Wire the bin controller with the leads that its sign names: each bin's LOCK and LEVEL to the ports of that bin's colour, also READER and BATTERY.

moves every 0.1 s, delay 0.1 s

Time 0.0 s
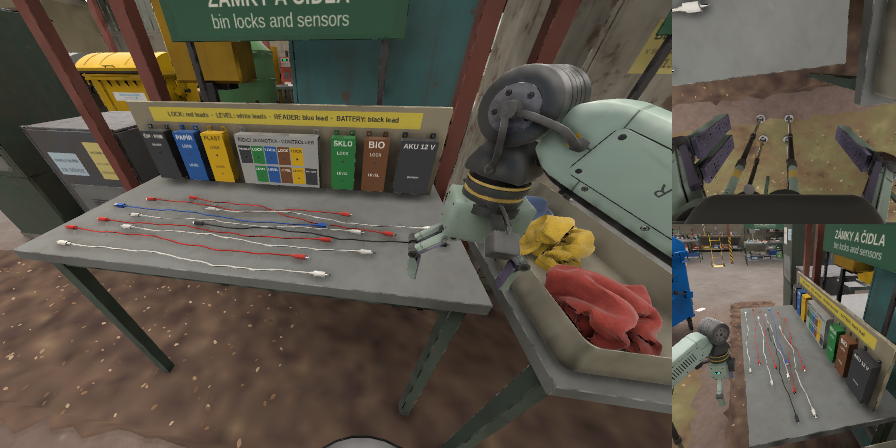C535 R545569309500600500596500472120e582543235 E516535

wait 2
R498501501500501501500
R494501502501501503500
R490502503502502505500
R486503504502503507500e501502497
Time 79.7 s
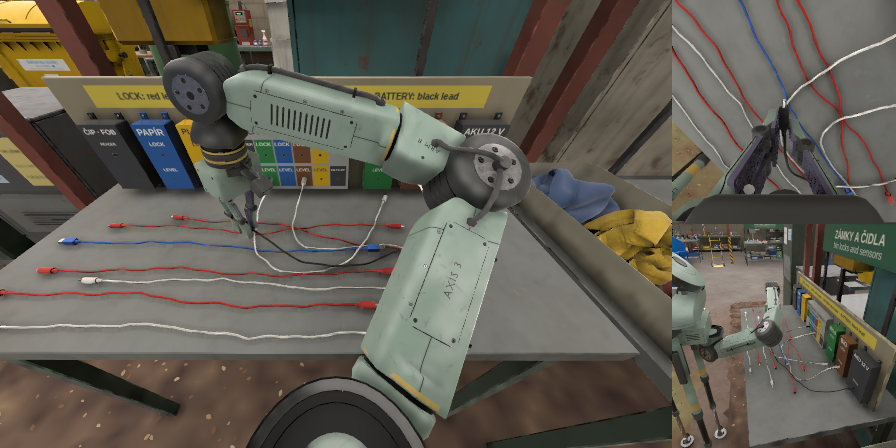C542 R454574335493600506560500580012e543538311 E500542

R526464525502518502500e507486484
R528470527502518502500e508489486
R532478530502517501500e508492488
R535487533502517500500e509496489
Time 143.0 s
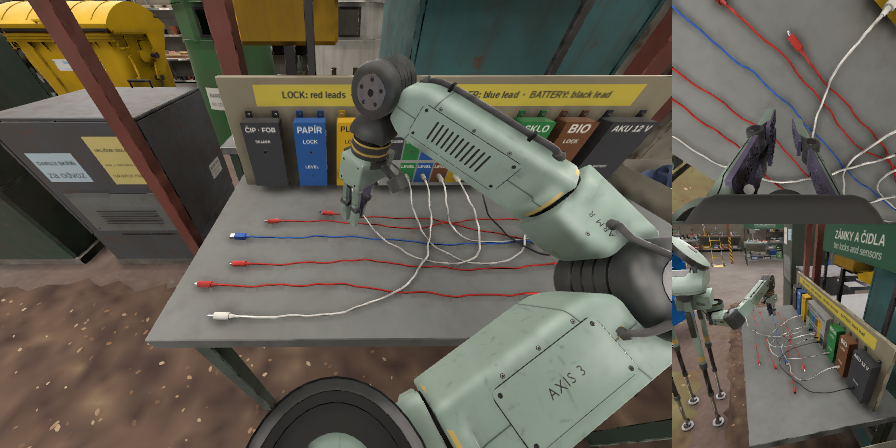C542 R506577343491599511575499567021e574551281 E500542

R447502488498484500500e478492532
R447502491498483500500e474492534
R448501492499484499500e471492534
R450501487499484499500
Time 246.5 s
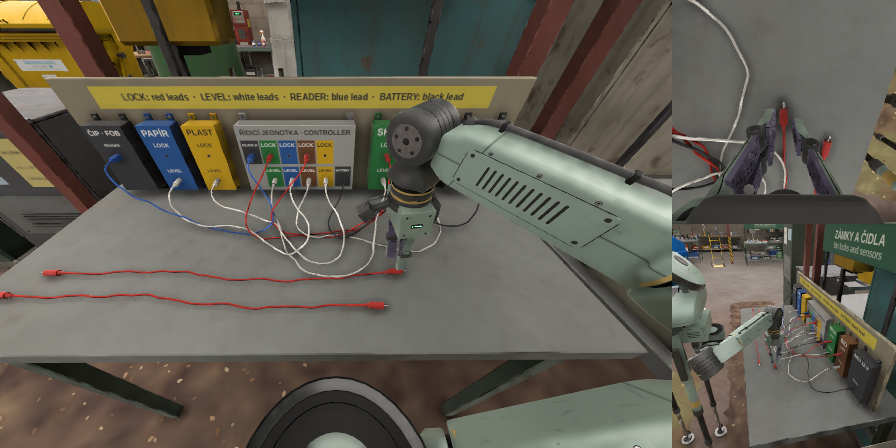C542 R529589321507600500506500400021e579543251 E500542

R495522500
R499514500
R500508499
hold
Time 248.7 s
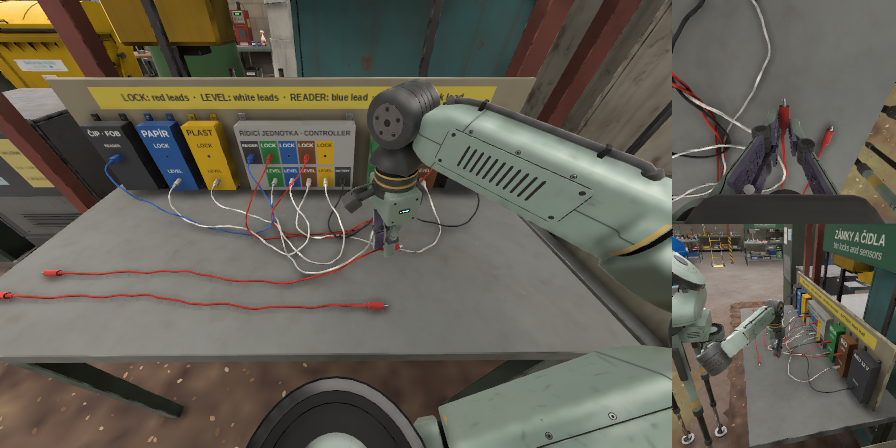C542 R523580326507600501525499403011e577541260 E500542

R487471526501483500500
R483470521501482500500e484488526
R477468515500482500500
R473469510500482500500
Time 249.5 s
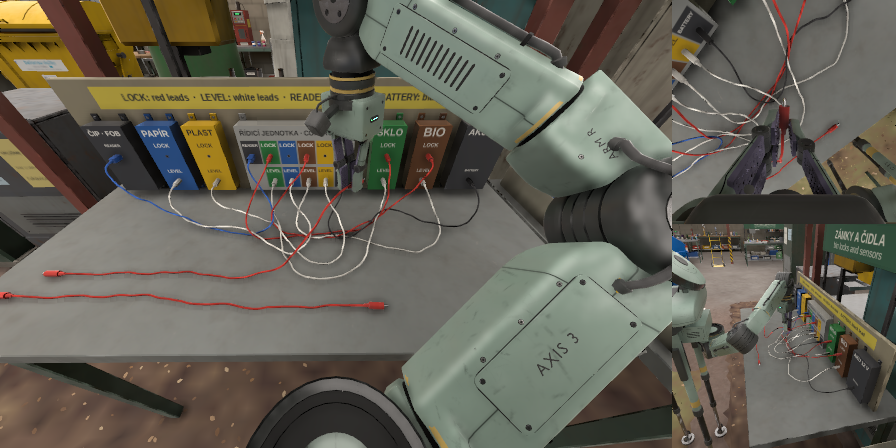C542 R504554343505600504572499431011e562532286 E500542

R468495528501482500500e474497528
R468499529501482501500e473501530
R469501530500482501500e472504529
R468502531500482500500e469504528
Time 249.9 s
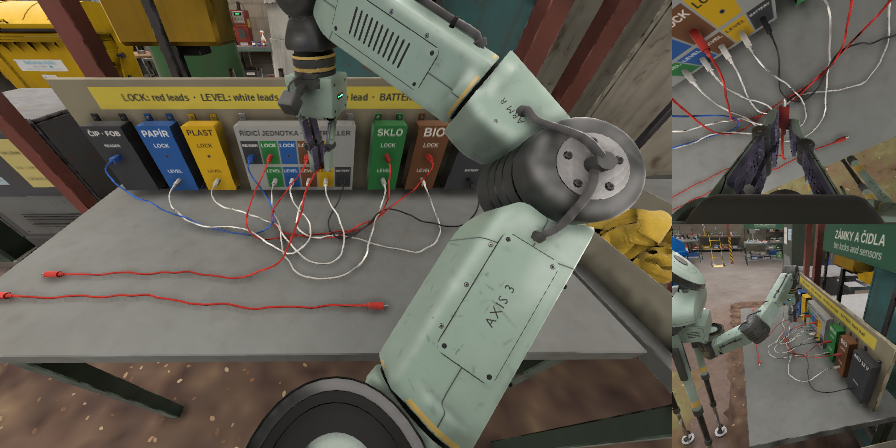C542 R490551354503600505589499454011e550530299 E500542

R468502531501482500500
R469503531501482500500
R471508529501483501500
R473515528501484501500
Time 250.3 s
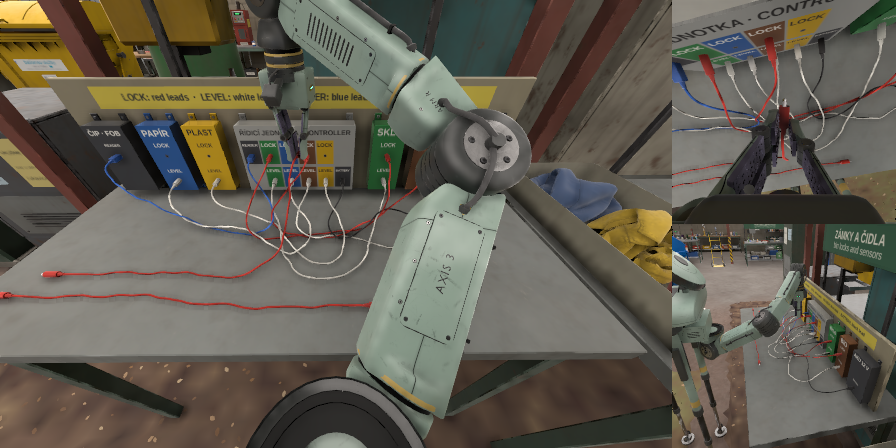C542 R476551368502600505598499480011e535532312 E500542

R480522525501487500500
R487525521501491500500e490512511
R494524517501495500500e496510507
R498519514
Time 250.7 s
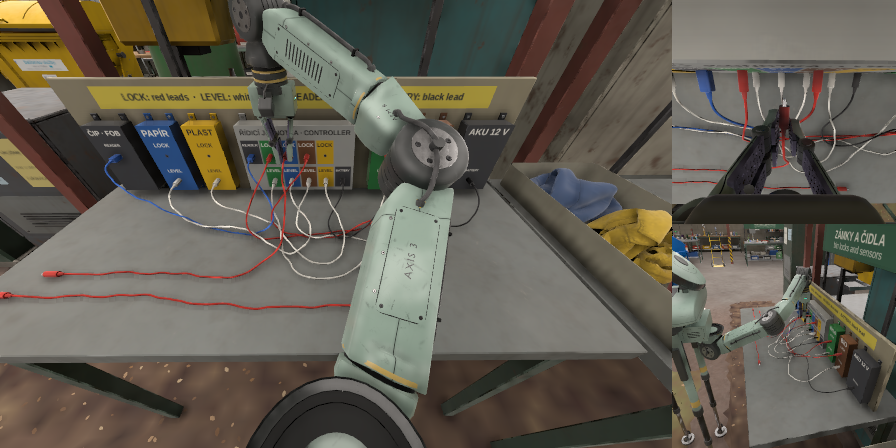C542 R467560379501600505600499500011e526537320 E500542

R500511510
R500505508
R500501505
hold
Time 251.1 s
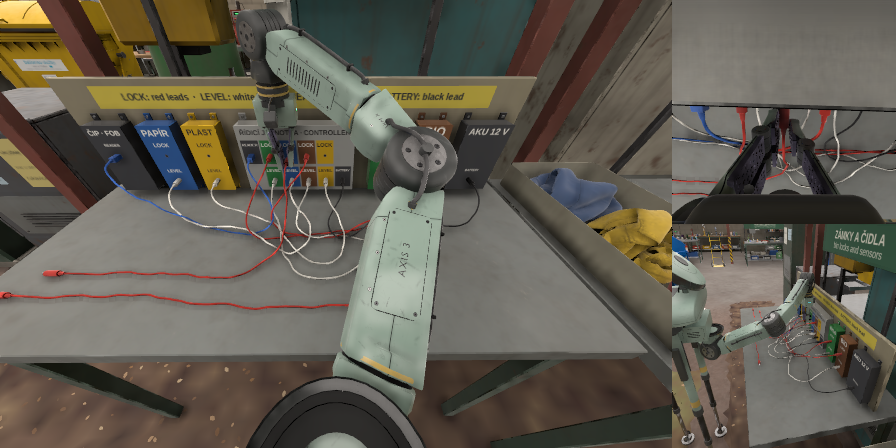C542 R466565384500600506600500502011e525540322 E500542

hold
hold
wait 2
R500499501
R500498502
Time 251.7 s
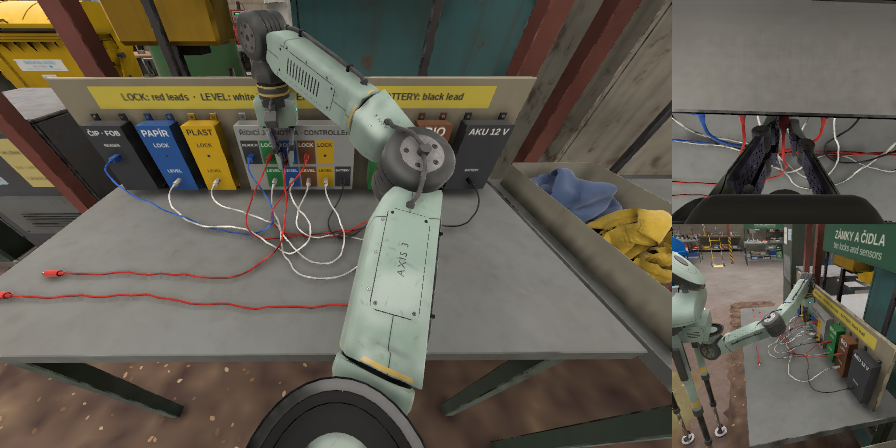C542 R467565385500600506600500502011e524540322 E500542

R500498502
R500499502
R500500504
R500500506
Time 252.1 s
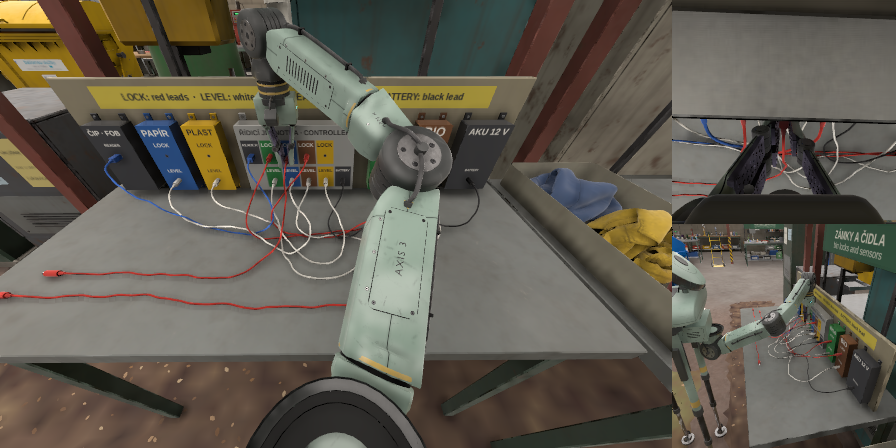C542 R467565386500600506600500502011e523540322 E500542

R500501506
R500500506502500500500
R500500507
R500500508
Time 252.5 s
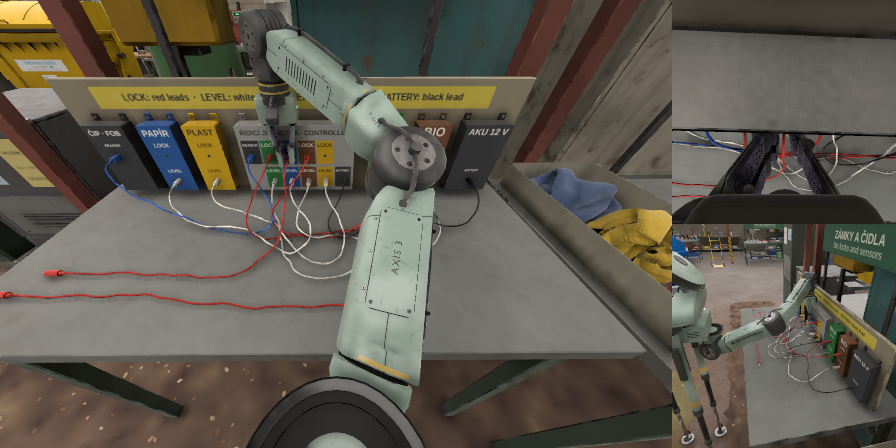C542 R466565387501600506600499502011e522540323 E500542

R500500510
R500501510
R500501509
R500501508
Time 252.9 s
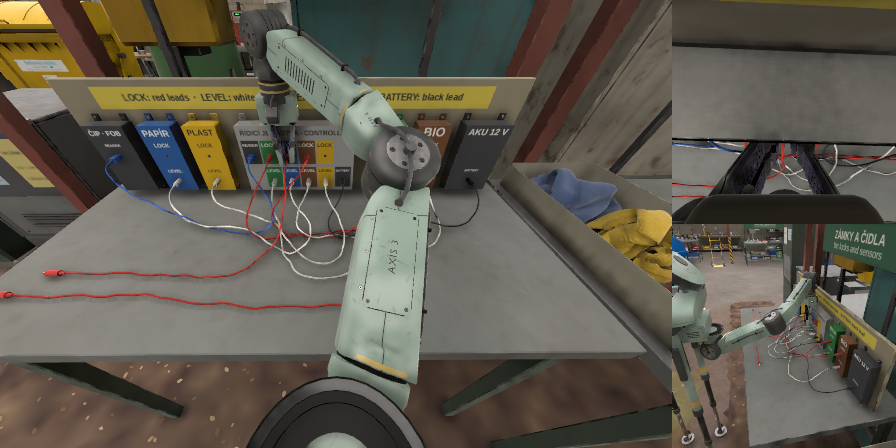C542 R466565389501600505600499502011e520541324 E500542

hold
hold
R500501503
R500500500501501501510
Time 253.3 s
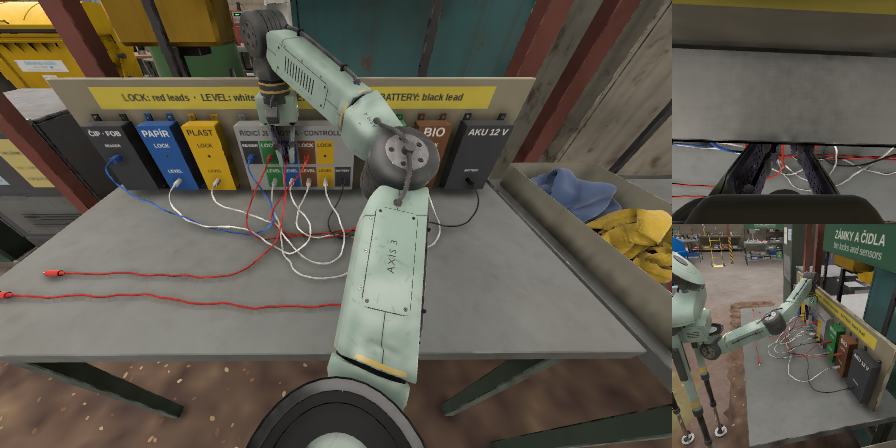C542 R466565389501600505600499502011e520541324 E500542

R501500499500500501509
hold
hold
hold
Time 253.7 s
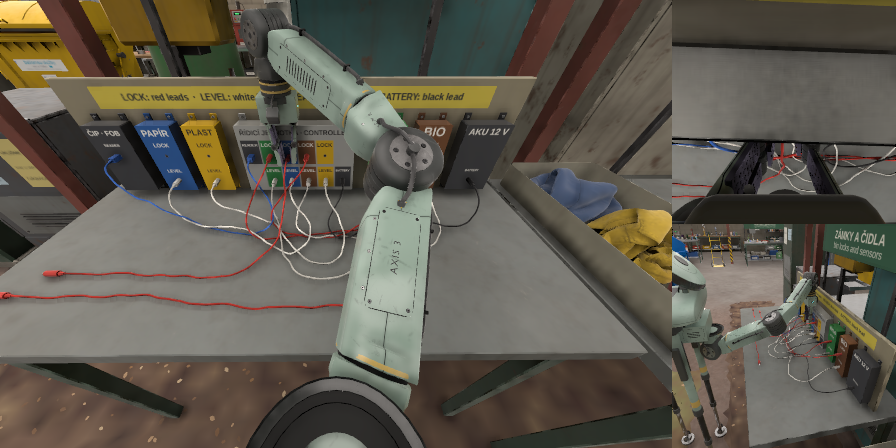C542 R467565388500600506600500502021e521541323 E500542

R500497499
R500494496
R500489489e504491494
R500486481
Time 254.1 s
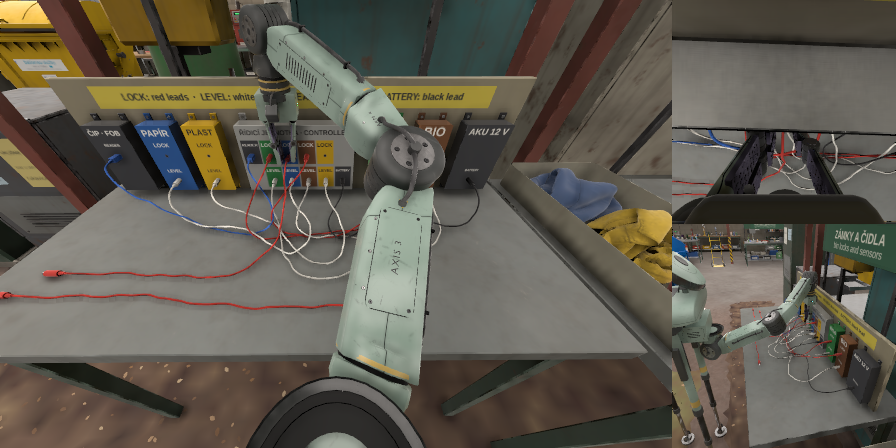C542 R467563387500600506600500502021e521540323 E500542

R500485473
R500487468
R500490474
R500494483
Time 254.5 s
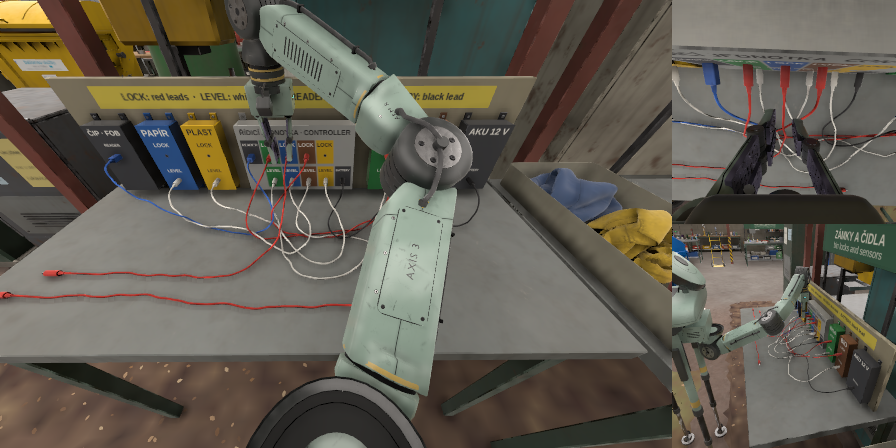C542 R466557375500600506600500502021e527536319 E500542

R500497492
hold
hold
hold
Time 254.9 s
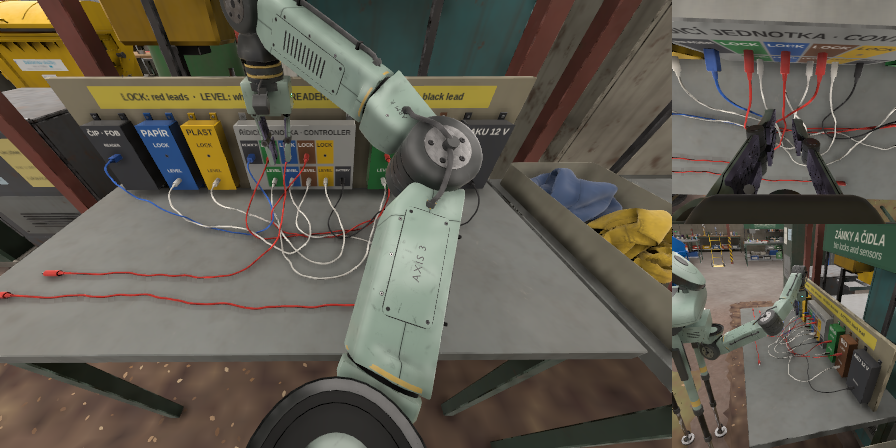C542 R466555372500600506600500502021e529535317 E500542

B500501500
B500505500
B500511500
B500518500
B500523500
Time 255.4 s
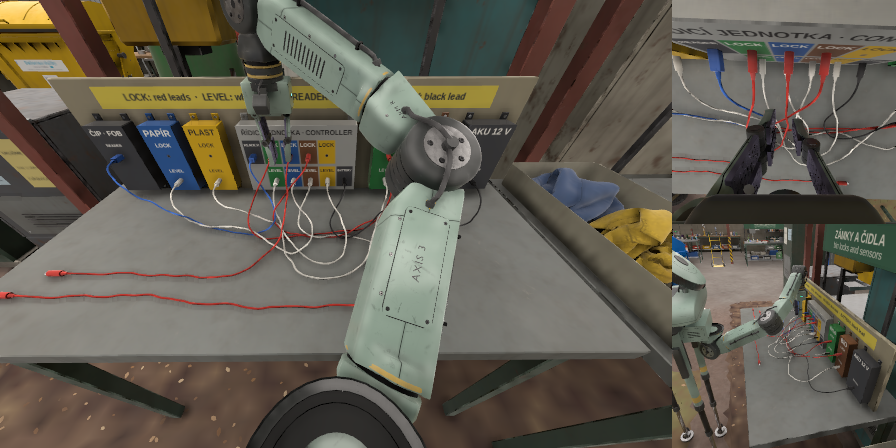C542 R466555372499600506600500502021e528536318 E500542

B500527500
B500532500
B500536500
B500539500
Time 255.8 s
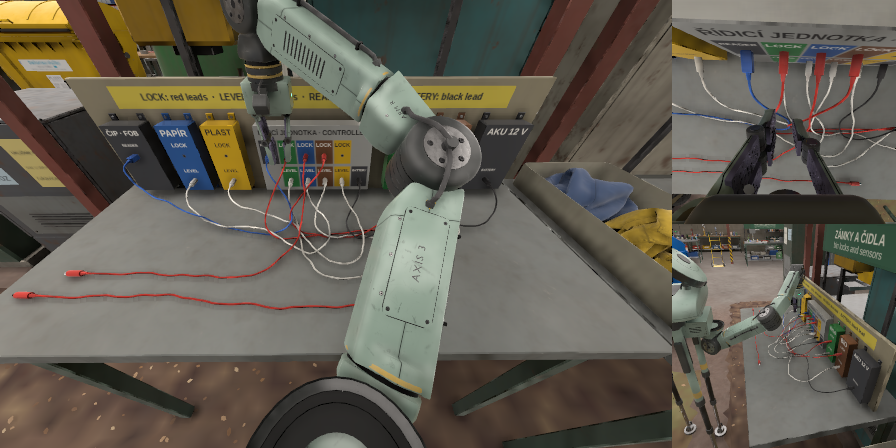C542 R466556372500600506600500502021e529536318 E500542

B500539500
B500541500
B500542500
B499541501
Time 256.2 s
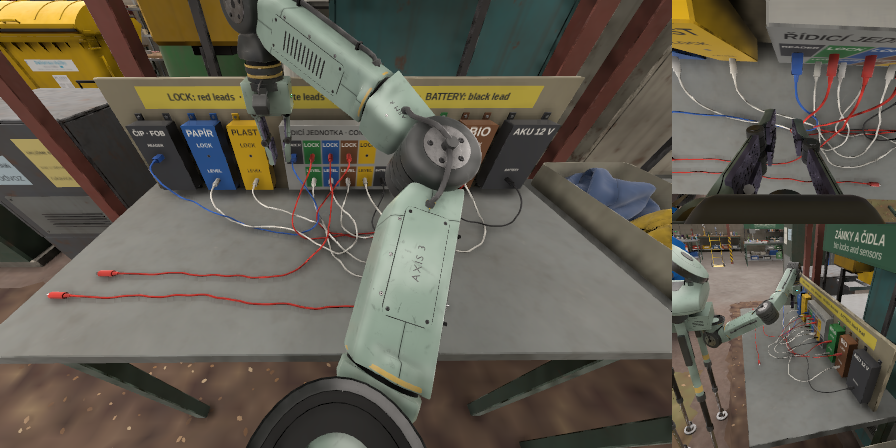C542 R466556372500600506600500502021e528536318 E500542

B499538501
B500536500
B500532500
B500528500
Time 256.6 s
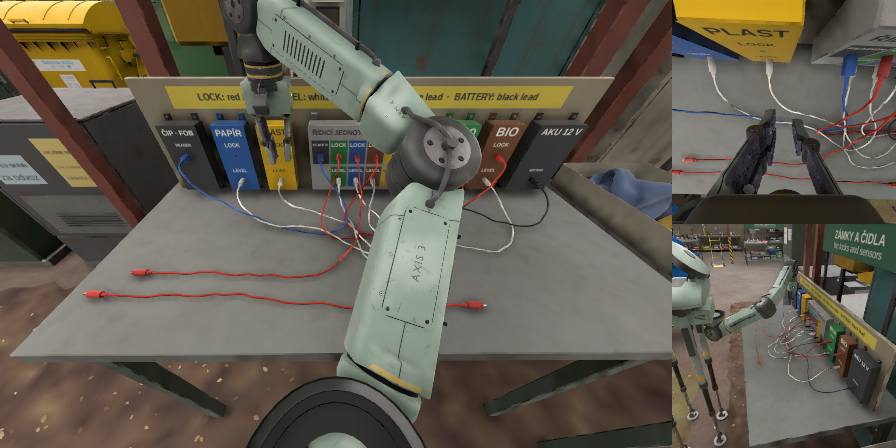C542 R466555372500600506600500502021e529536318 E500542

B500524500
B500518500
B500512500
B500506500
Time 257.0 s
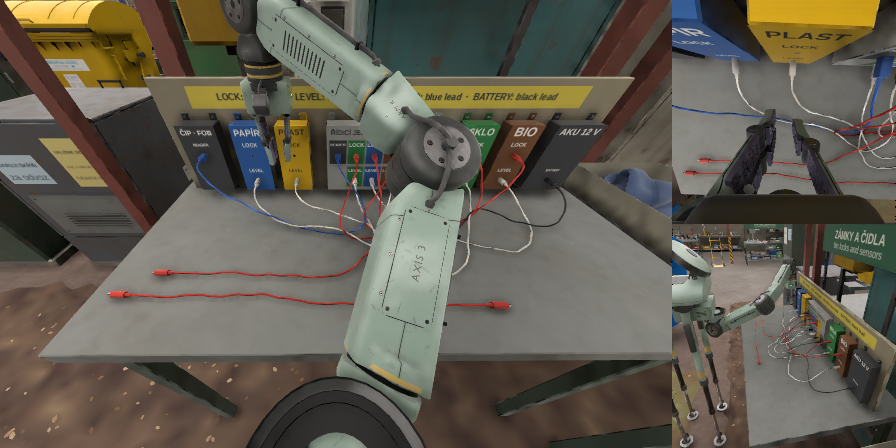C542 R466556372500600506600500502021e529536318 E500542

hold
hold
hold
hold
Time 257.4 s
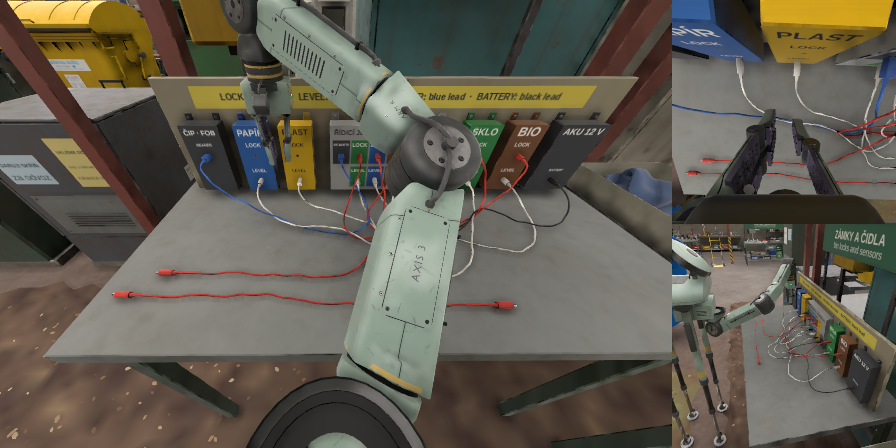C542 R466556372500600506600500502021e529536318 E500542

R496500497500497500500
R491501493500494500500
R484501487500489500500
R479501483500485500500
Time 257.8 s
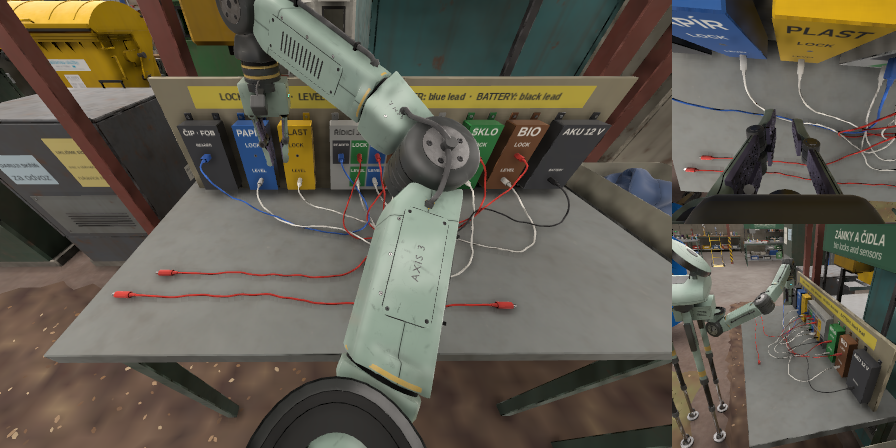C542 R464556371499600506600500506021e528536318 E500542

R476501480500483500500
R474502479500482500500
R473504479500481500500e491501504
R474506479500481500500
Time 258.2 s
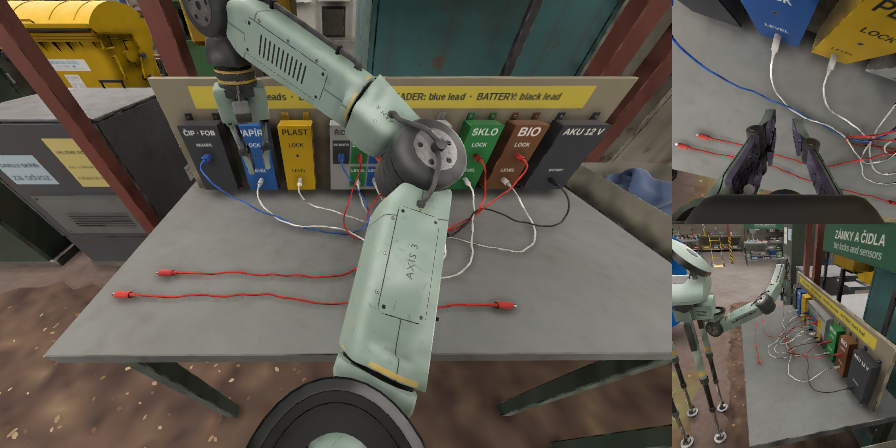C542 R454556363498600506595500531021e525537320 E500542

R474508478500482500500
R474509479500482500500
R474510479500481500500
R474511479500481501500
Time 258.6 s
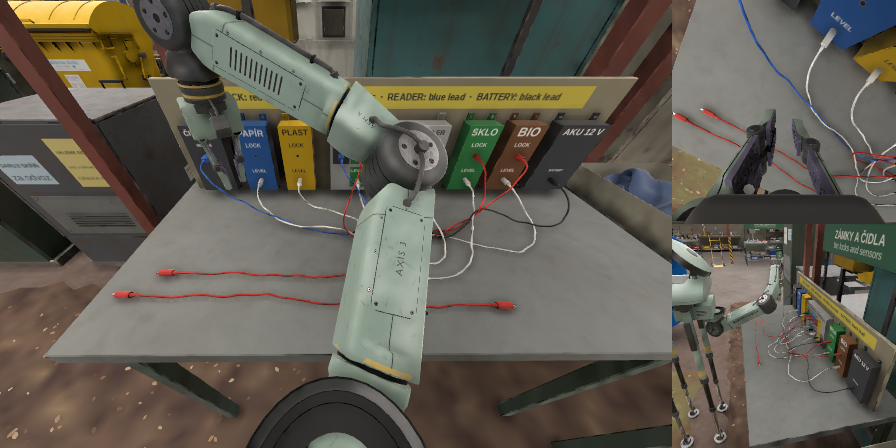C542 R442560353497600506583499556021e520539323 E500542

R474512479499482501500e487506506
R474513479499482500500
R474514479500482500500
R474515479500481500500
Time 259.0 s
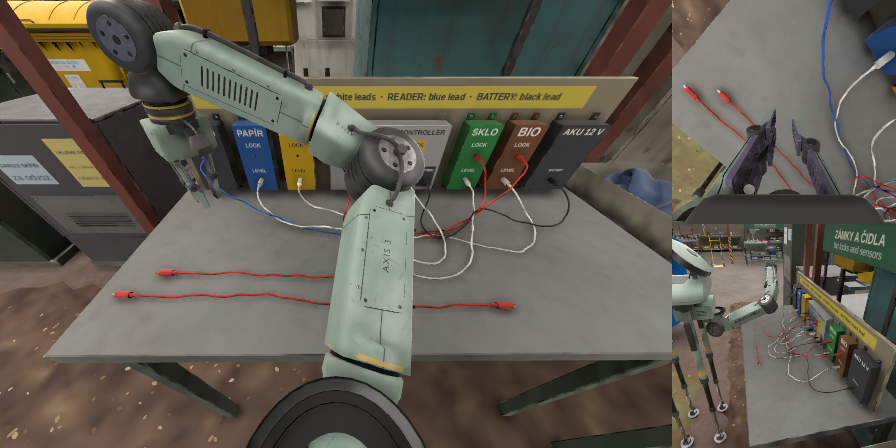C542 R431565344495600504564500577021e514542326 E500542

R474515479500482501500
R474515478500481501500
R475514479500482500500e480507504
R474513479500482500500e478505503
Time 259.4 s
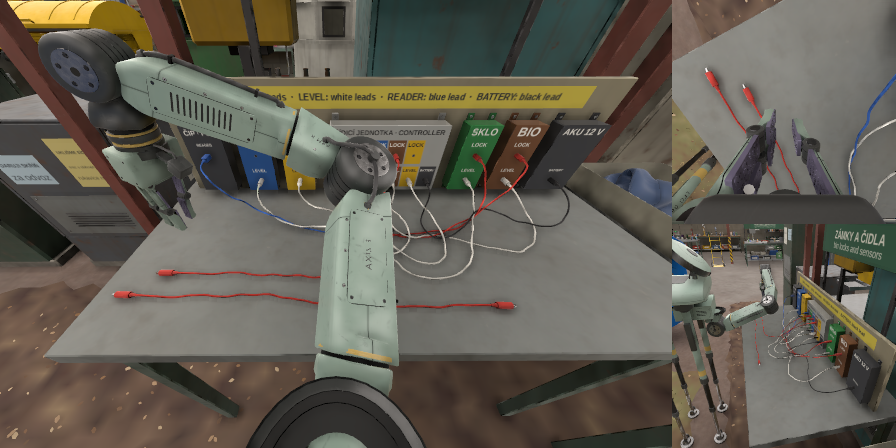C542 R419572335494600503539500592021e506546329 E500542

R474512479500481500500e477506503
R475512480500482501500e478508503
R479513483499486501500e481509503
R485512487499489500500e486507502
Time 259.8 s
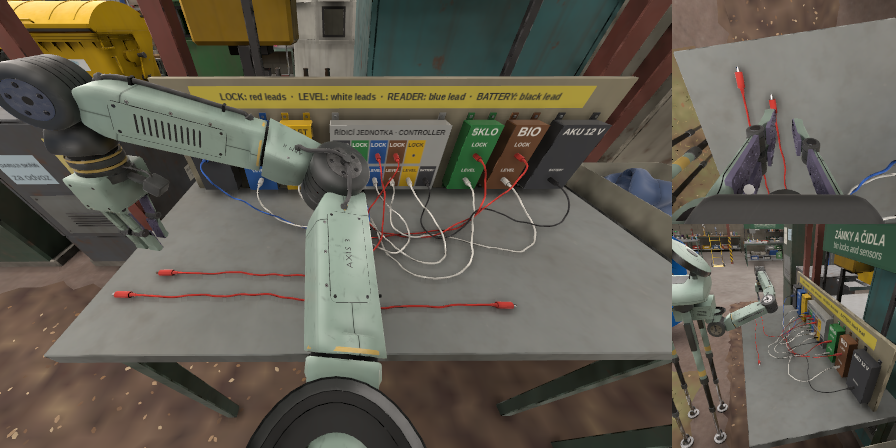C542 R408577326493600501512499599021e496549330 E500542

R492508493500494500500
R496505497
R499503500500499501500
hold
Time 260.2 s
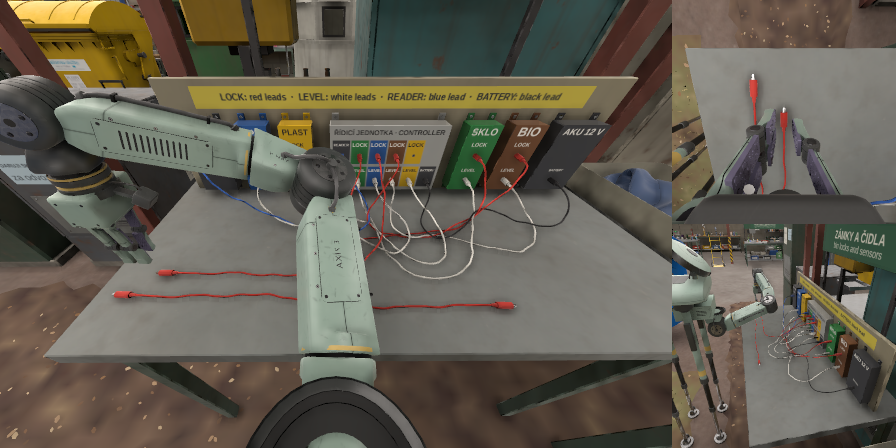C542 R403581322493600500502500600021e492551331 E500542

R500500500500500500500
R500499500
R501501500
R505506500
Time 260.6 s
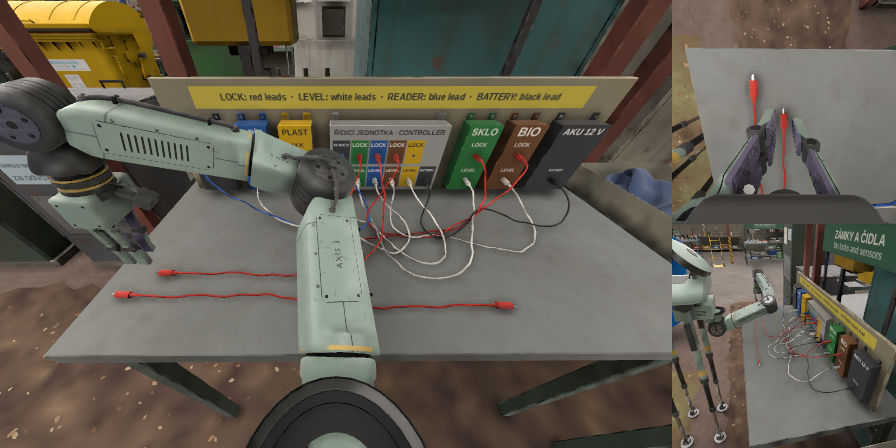C542 R403581322493600500501500600021e492551331 E500542

R510513500
R514520501e521499500
R516525500e524497499
R512524500e517504501
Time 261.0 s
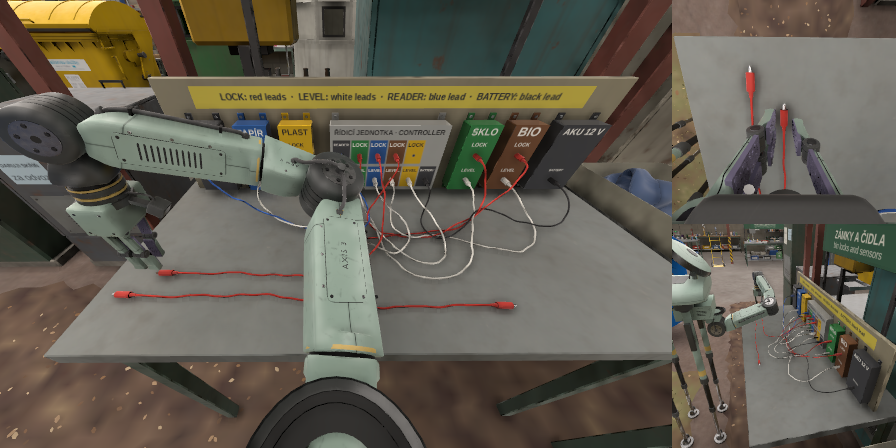C542 R407587322493600500501500600021e497553332 E500542

R505522500e508510503
R501515500e502507502
R501509500
hold
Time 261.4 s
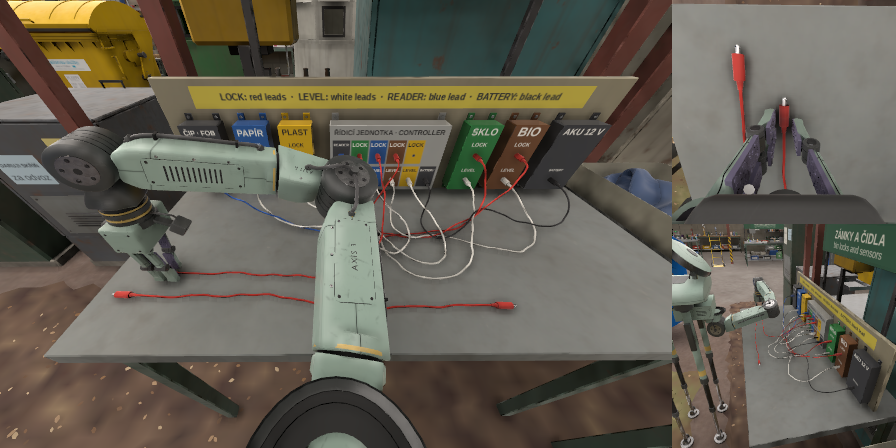C542 R410596322493600500501500600021e502555332 E500542

hold
R500501500500500500479
hold
hold
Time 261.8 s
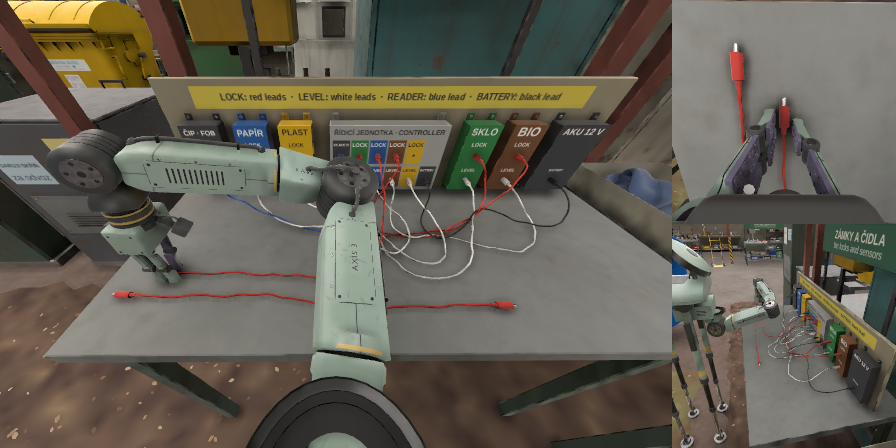C542 R410597322493600500501500600020e502556332 E500542

hold
hold
hold
hold
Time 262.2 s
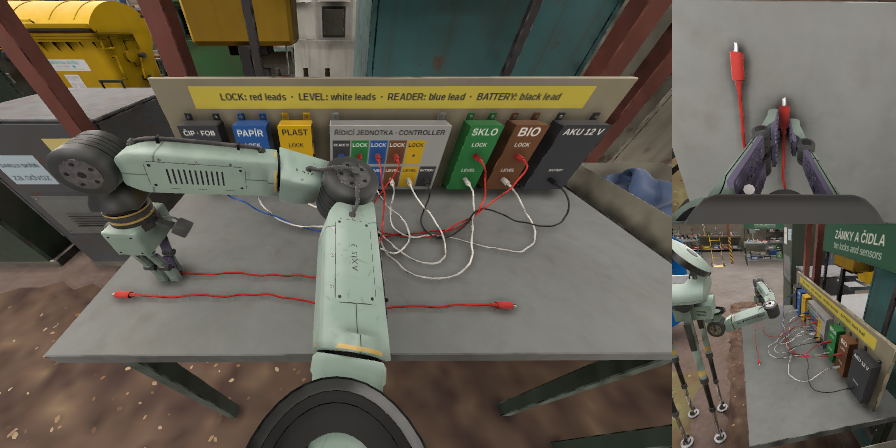C542 R410597322493600500501500600012e502556332 E500542

hold
R501495501
R502488501500501500500
R505477501500505500500
R507469502500508499500
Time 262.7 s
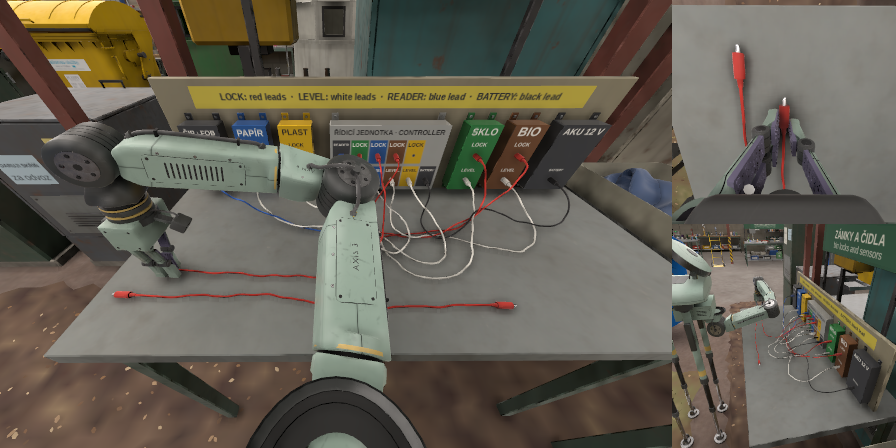C542 R411593323493600500503500600012e502555332 E500542

R509466506500513499500e506478492
R510468510500516500500e508477491
R510470514500517500500
R510472517500519500500
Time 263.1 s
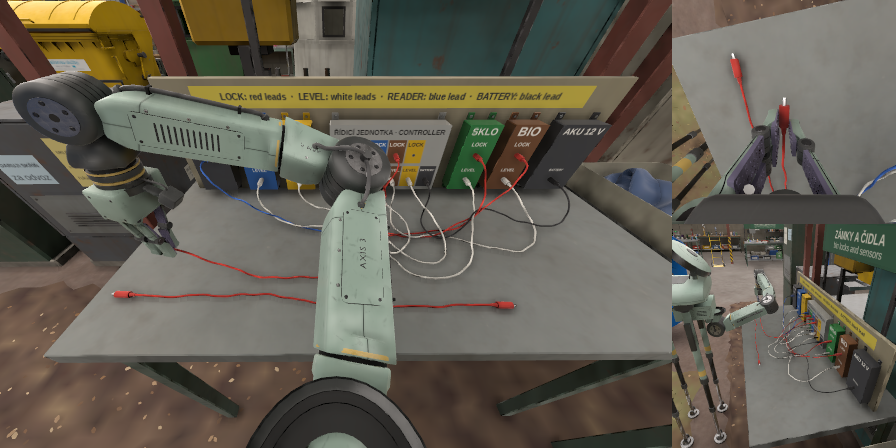C542 R415578326493600502523500597012e505546329 E500542

R509475518500519500500
R509474518500519500500
R510475519500518500500
R511477520501518500500e504483491
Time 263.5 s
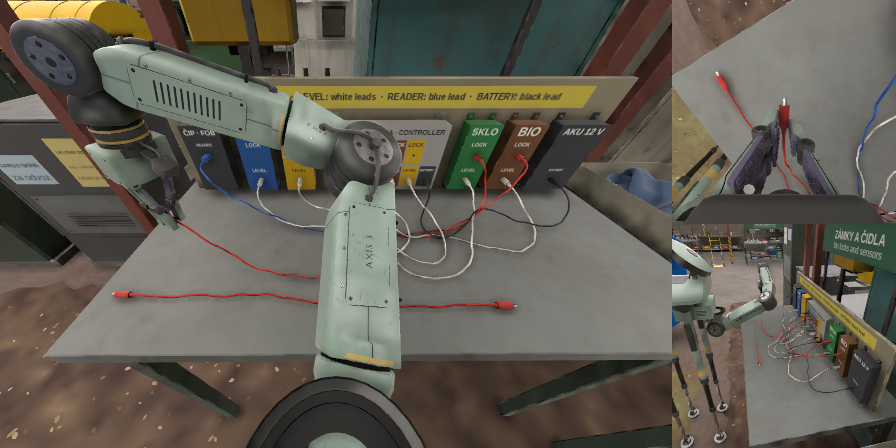C542 R419567334494600503550501587012e507539326 E500542

R512480522501518499500e504484491
R512482523500518500500e503488493
R513487525500519500500e504492494
R515491527501519500500e504493495
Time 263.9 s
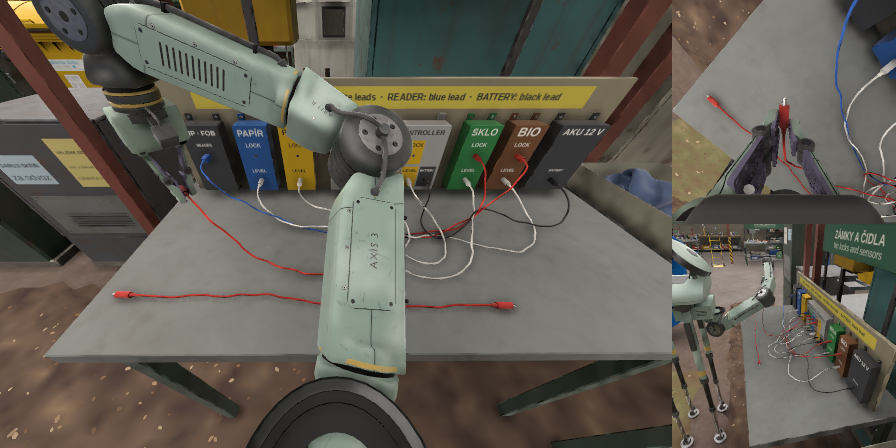C542 R425558344495600504572500569012e508533322 E500542

R515496528501518500500e504496497
R515498529500518500500e504497498
R516499529500519500500
R516499529501519500500
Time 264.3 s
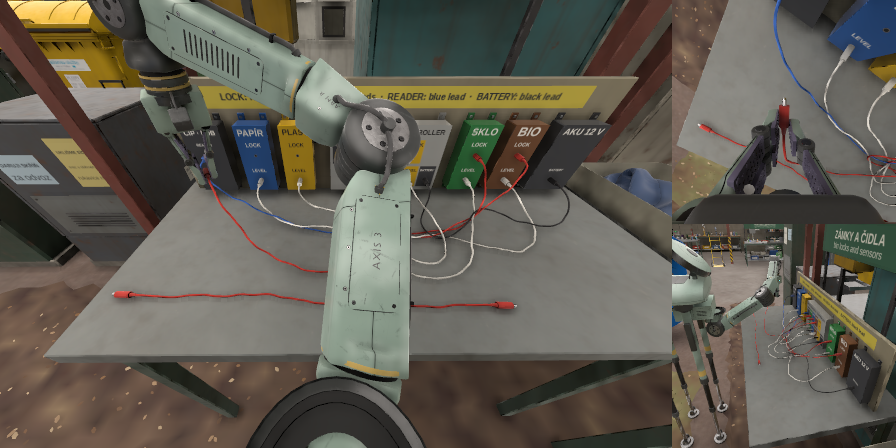C542 R432557356497600505589500546012e510532321 E500542

R515500529501518500500
R515500529500518500500
R515500529500518500500
R515502528501517499500e496498499
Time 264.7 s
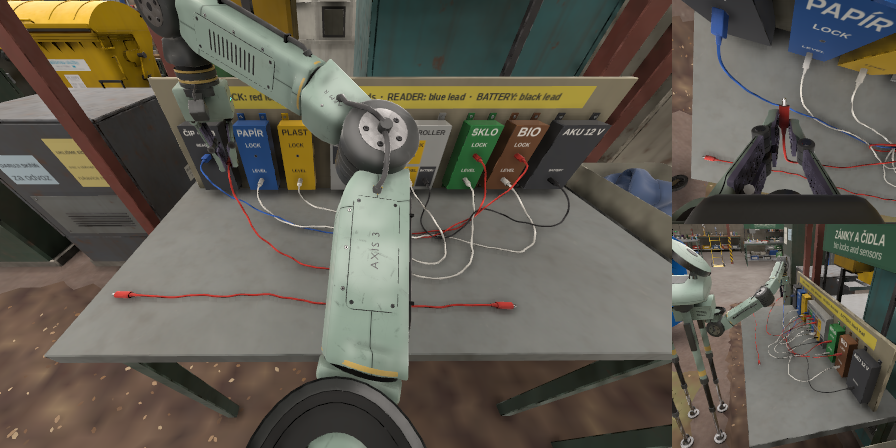C542 R439556369498600506598500519012e510532321 E500542

R512508526501514499500
R508513522501511500500
R504517518
R502517515500502500500
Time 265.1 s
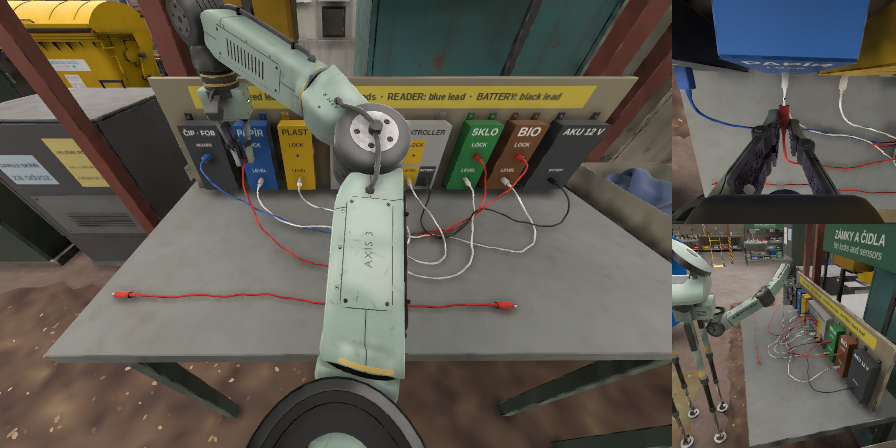C542 R444560379500600507600500500012e508533322 E500542

R500511511
R500505508
R500501504
R500500502
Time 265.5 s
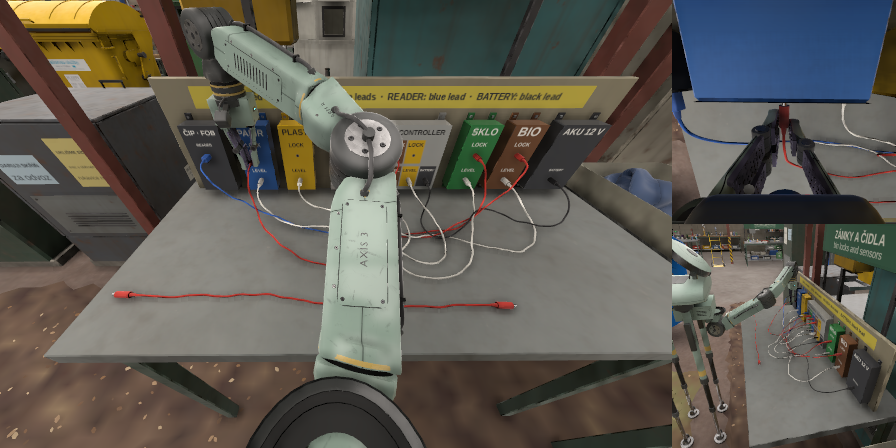C542 R444565384500600507600500499012e507536324 E500542

hold
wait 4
R500499500
hold
hold
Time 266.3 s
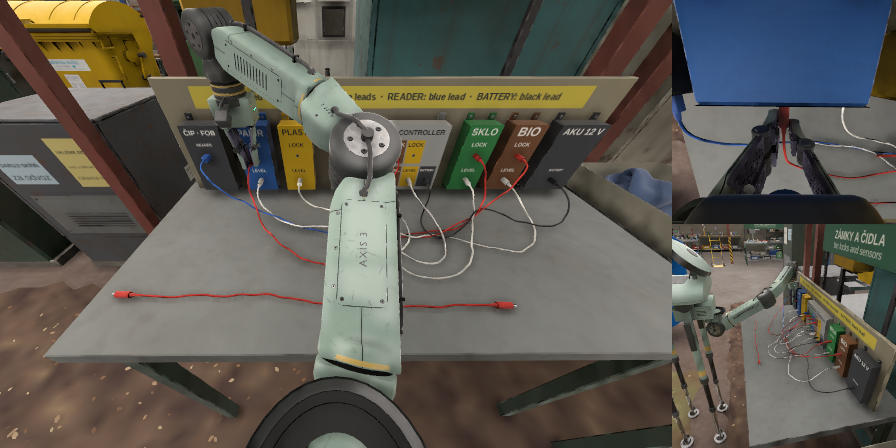C542 R444564384500600507600500499012e507536324 E500542

hold
R499501502
R498501504
R498501504
R500500503
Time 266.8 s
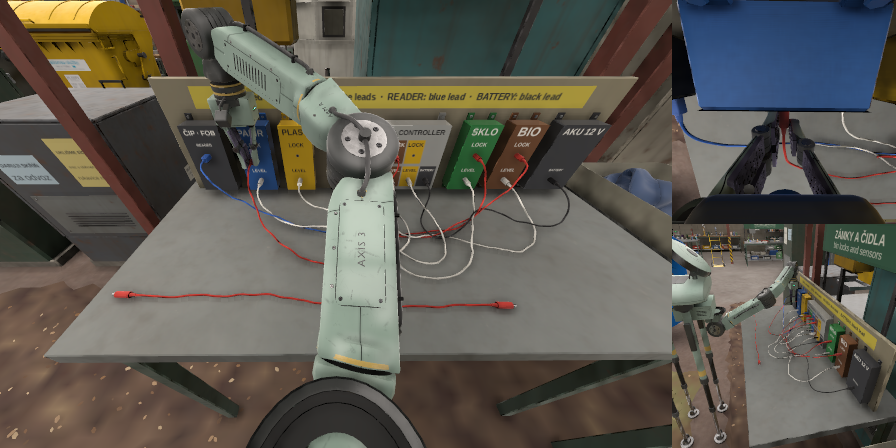C542 R444565385500600507600500499012e506536324 E500542

R501500504
R500500506
R499501506501500500500
R500500506
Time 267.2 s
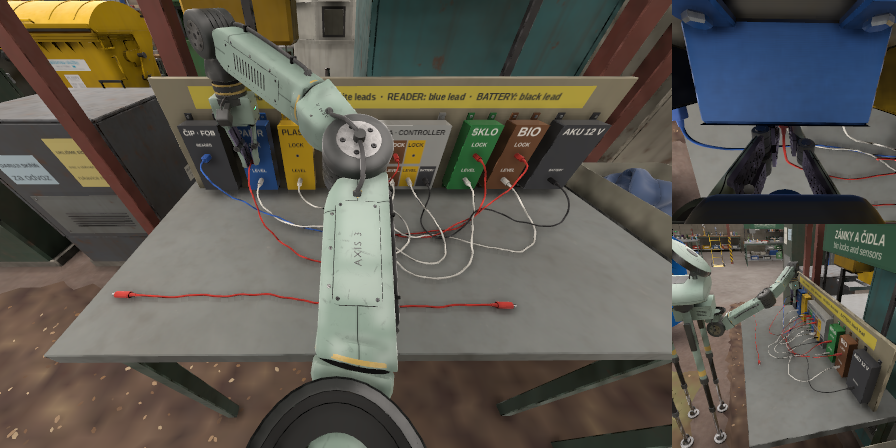C542 R444565387500600506600500499012e504537325 E500542

R500500507502500500500
R500500508
R500500509
R500500509
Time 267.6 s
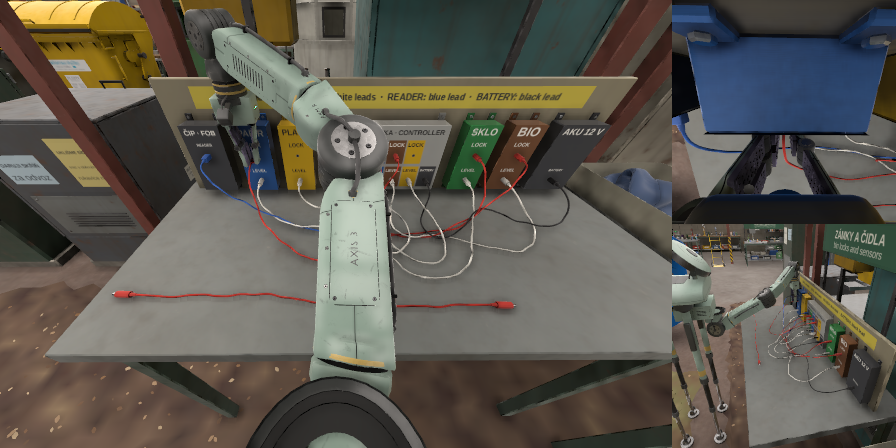C542 R444565388501600507600499499012e503537325 E500542

R500500507
R500501507503500501500
hold
hold
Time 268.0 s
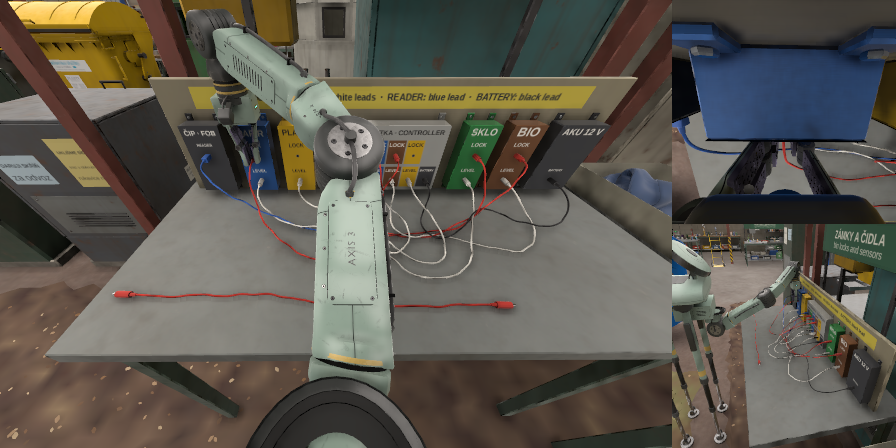C542 R444565389501600507600499500012e502538326 E500542

R500500503501501500500e502497497
R500500499501501500510e503496498
R500500498500500500509e503498499
Re502499499
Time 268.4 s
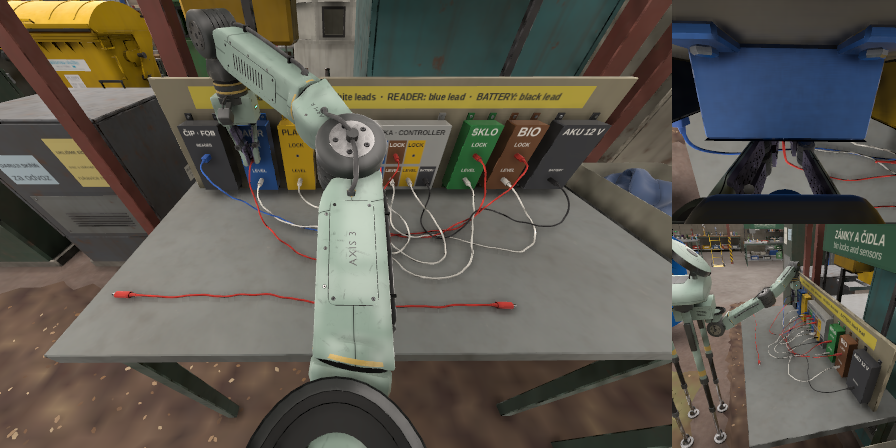C542 R444565389501600507600499499012e503537325 E500542

hold
R500499500
R500496498
R500492495500500501500
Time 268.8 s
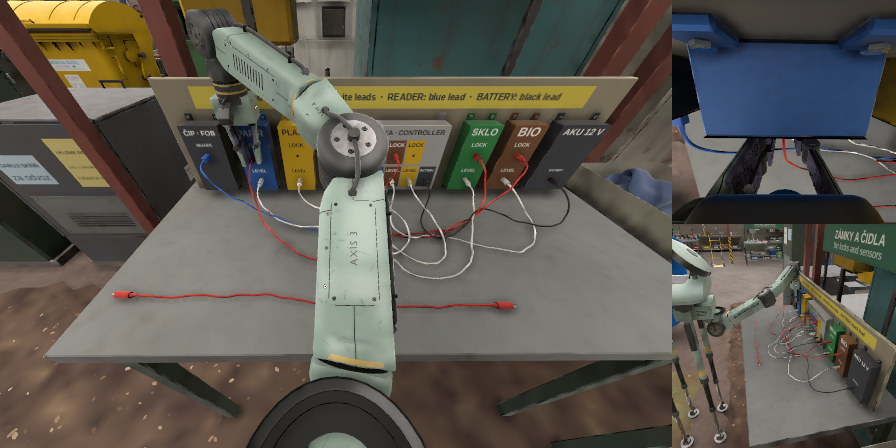C542 R444565388501600507600499500021e503536325 E500542

R499486486
R498482476500499500500
R494484469500495500500
R490489467500491500500e511490492
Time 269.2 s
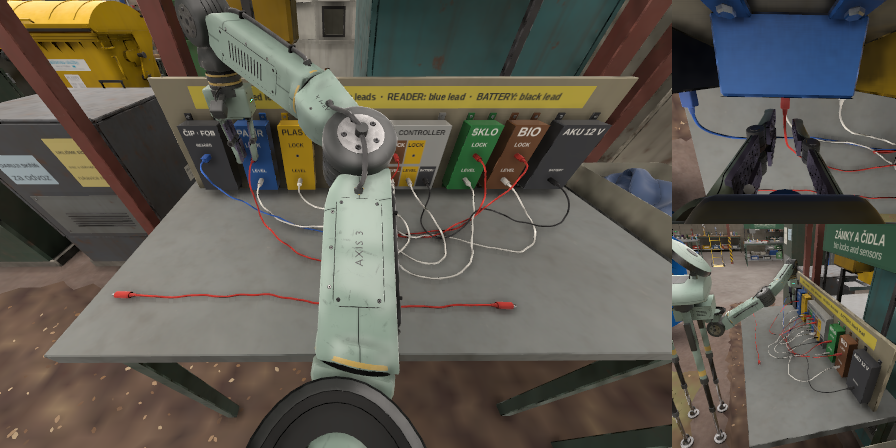C542 R443559382500600507600500500021e505534323 E500542

R484495468500487500500
R480499471500484500500
R478502472499482500500
R478503473499482500500
